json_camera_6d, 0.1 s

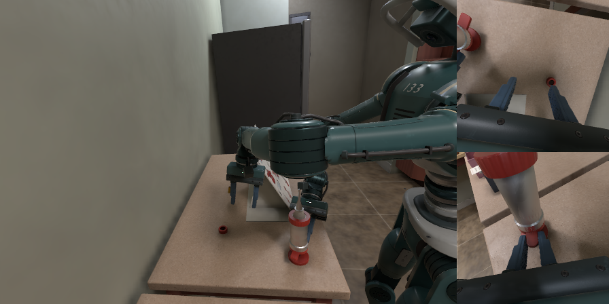R 228 261 680, -38 79 -48, -86 -10 51, 19. L 48 157 697, -5 96 27, -97 -12 23, 57. Base. Camera 555, -10 -93 -36
{"right": {"position": [0.228, 0.261, 0.680], "rotation": [-0.350, -0.608, -0.713, -0.855, -0.103, 0.508], "gripper": 0.019}, "left": {"position": [0.048, 0.157, 0.697], "rotation": [-0.253, 0.254, -0.934, -0.966, -0.116, 0.230], "gripper": 0.057}, "base": [0.000, 0.000, 0.000]}

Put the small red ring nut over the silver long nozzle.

{"right": {"position": [0.228, 0.261, 0.680], "rotation": [-0.350, -0.609, -0.712, -0.854, -0.104, 0.509], "gripper": 0.000}, "left": {"position": [0.023, 0.187, 0.729], "rotation": [-0.097, 0.310, -0.946, -0.995, -0.028, 0.093], "gripper": 0.057}, "base": [0.000, 0.000, 0.000]}
